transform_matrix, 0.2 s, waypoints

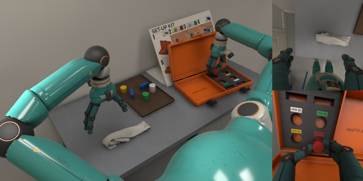R 478 -577 53, 1 1 -100, 3 100 1, 22, tips 0 -20 145, 12 19 146, -12 19 146. L 428 99 170, 0 0 -100, 0 -100 0, 126, tips 0 75 145, 12 -74 147, -12 -74 147. Base. Camera -138 377 744, 65 -47 -60, -62 -79 -5
right matrix: -1.000 0.030 0.008 0.478 0.030 1.000 0.009 -0.577 -0.007 0.009 -1.000 0.053; gripper: 0.022; thumb: 0.000 -0.020 0.145; index: 0.012 0.019 0.146; middle: -0.012 0.019 0.146
left matrix: 1.000 0.000 0.000 0.428 0.000 -1.000 0.000 0.099 0.000 0.000 -1.000 0.170; gripper: 0.126; thumb: 0.000 0.075 0.145; index: 0.012 -0.074 0.147; middle: -0.012 -0.074 0.147
base: 0.000 0.000 0.000

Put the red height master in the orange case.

right matrix: -0.999 0.033 0.008 0.478 0.033 0.999 0.009 -0.576 -0.007 0.009 -1.000 0.054; gripper: 0.007; thumb: 0.000 0.001 0.135; index: 0.012 0.002 0.139; middle: -0.012 0.002 0.139
left matrix: 1.000 0.001 0.000 0.428 0.001 -1.000 0.000 0.099 0.000 0.000 -1.000 0.170
